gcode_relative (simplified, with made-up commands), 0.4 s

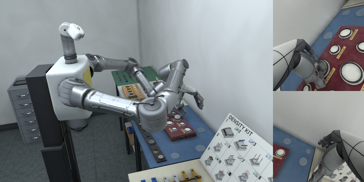R 647 -116 273, 0 0 -100, 100 0 0, 104, tips 9 -10 133, 25 112 135, 7 113 135, -11 113 131. L 660 165 48, 1 0 -100, -96 27 -1, 21, tips 15 -24 123, 17 -75 124, 7 -49 67, -11 -47 60. Base. Camera 335 -1167 851, 4 91 -40, 100 -7 -6

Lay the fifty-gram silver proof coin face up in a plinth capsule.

T2 G91 G1 X0.4 Y0.5 Z-4.9 A0.0 B0.2 C0.0 S6.4
